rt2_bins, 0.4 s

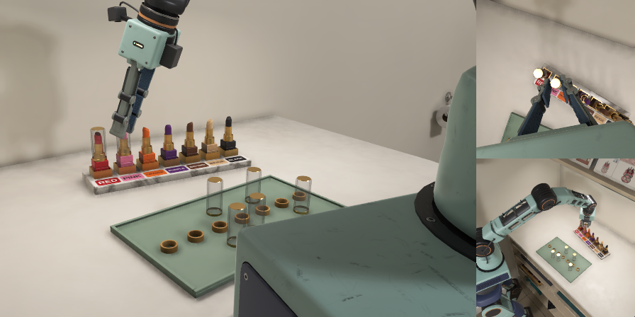R 699 86 106, 22 27 -94, 78 -63 0, 24. Camera -92 263 328, 84 -43 -34, -44 -90 4

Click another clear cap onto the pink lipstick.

0 128 128 126 128 128 128 183
